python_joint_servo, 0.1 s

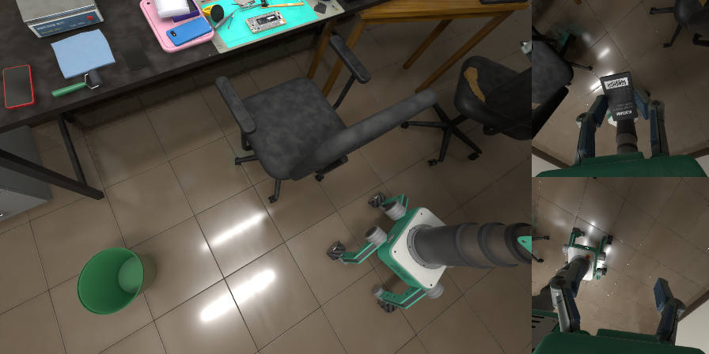R joints 152 53 52 125 -55 -85 -122, 355 -296 543, 0 0 -100, 0 -100 0, 101. L joints 158 -4 -18 117 15 -44 24, 420 379 463, 0 0 -100, 76 -64 0, 41. Torso joints 214. Base. Camera -603 588 895, 29 15 -94, 70 -71 10
right.servo_j([2.645, 0.934, 0.901, 2.180, -0.956, -1.479, -2.136])
right.gripper.move(0.101)
left.servo_j([2.758, -0.065, -0.318, 2.038, 0.255, -0.770, 0.412])
left.gripper.move(0.041)
torso.move(0.214)
base.move(0.000, 0.000, 0.000)

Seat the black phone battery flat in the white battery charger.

right.servo_j([2.640, 0.928, 0.902, 2.176, -0.955, -1.478, -2.137])
left.servo_j([2.753, -0.063, -0.319, 2.033, 0.255, -0.772, 0.411])
left.gripper.move(0.029)
base.move(0.004, 0.002, 0.000)
